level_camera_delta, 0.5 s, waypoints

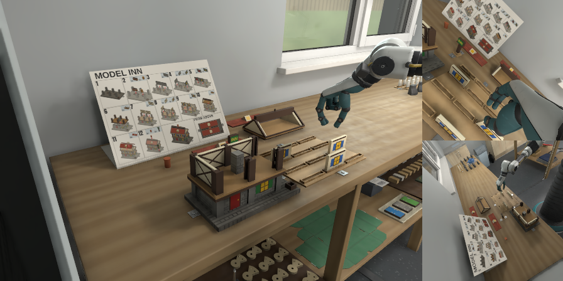R 346 283 775, -1 100 0, -70 0 71, 20, tips 15 29 124, 24 64 126, 6 64 126, -10 41 66, -21 39 60. Base. Camera 400, -1 40 92, 100 2 0

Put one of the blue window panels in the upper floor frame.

R547558531500522499500t500500500i500500500m500501500r500500500l501500499 B500500500
